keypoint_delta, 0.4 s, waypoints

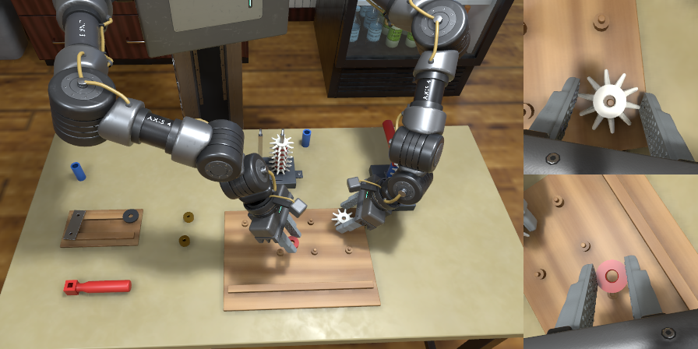R 77 805 437, 48 86 -16, -30 0 -95, 27. L 212 879 542, -48 87 13, 26 0 97, 58. Base. Camera 1672, 1 80 60, 100 -2 0

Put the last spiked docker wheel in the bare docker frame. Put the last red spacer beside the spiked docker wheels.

R491432638492499473508500524 L500500500498500490503500509 B500500500
